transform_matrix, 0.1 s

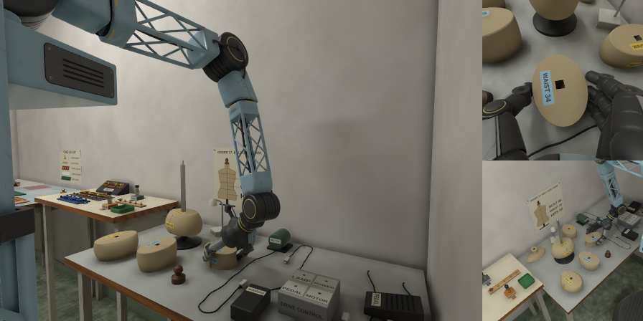R 558 -219 43, 45 54 -71, 76 -65 -1, 92, tips 0 -64 176, 30 50 178, 0 52 178, -30 51 178. Camera -273 -475 415, 97 23 -6, 23 -97 0
matrix: 0.463 0.762 0.454 0.558 0.536 -0.648 0.541 -0.219 0.706 -0.007 -0.708 0.043; gripper: 0.092; thumb: 0.000 -0.064 0.176; index: 0.030 0.050 0.178; middle: 0.000 0.052 0.178; ring: -0.030 0.051 0.178

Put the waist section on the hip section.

matrix: 0.463 0.762 0.453 0.558 0.535 -0.648 0.542 -0.219 0.706 -0.008 -0.708 0.042; gripper: 0.073; thumb: 0.000 -0.034 0.174; index: 0.030 0.037 0.176; middle: 0.000 0.038 0.177; ring: -0.030 0.039 0.177
